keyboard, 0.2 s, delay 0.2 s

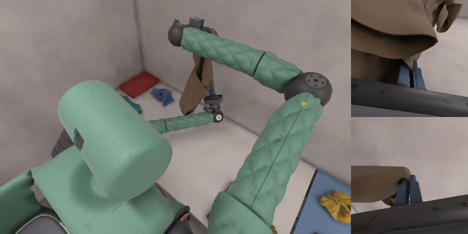R 146 380 921, 65 21 73, 13 -98 16, 4. L 216 734 962, -24 -82 53, 79 -48 -38, 4. Base. Camera 1124, 0 73 68, 100 0 0

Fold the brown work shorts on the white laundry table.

R> a2 f1 w3 x4 L> d2 r5 s9 k6 e4 l3 x2
